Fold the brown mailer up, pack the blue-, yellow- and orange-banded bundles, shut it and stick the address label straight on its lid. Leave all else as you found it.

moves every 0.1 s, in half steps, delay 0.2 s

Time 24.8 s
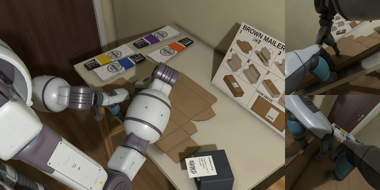C543 R489737488500600501446499584051t523522653i530593655m506593654e460710371 L468737477521596516424527441020t522464653i530424655m506423655e333708501

Li500506500m500505500
R496524495i500501500 L501506502499500503500i500506500m500505500
R498516496t507496501 Lm500505500
R499504498502504504500 Lt499500501i500503499m500501500
R503484501504506503500 Lt500492499i500507497m500502498
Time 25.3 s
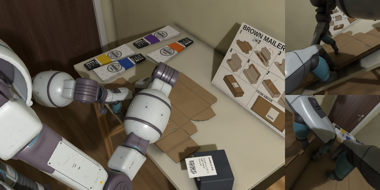C543 R489737488500600501446500584051t523522653i529594655m506593654e460710371 L468738477513599509422516440009t522462652i530433655m506431655e336707502

R505466502504508503500t504498501e495502504 Lt501484496i499511495m500504497
R506468504503506501500t496501500i500499500 Lt502478492i499514493m500506496
Rt493503499 Lt502481493
Rt493503499 L497504499t502480493i500516493m501506498
Lt502481494
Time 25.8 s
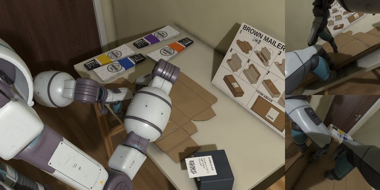C543 R489731489499600502449498586055t529519655i529595655m506593654e460710372 L468738478513599510422516440000t522457652i529438653m506436652e337708502

Lm501506498
hold
hold
R497504499 L498508496
R496506497 L497510495
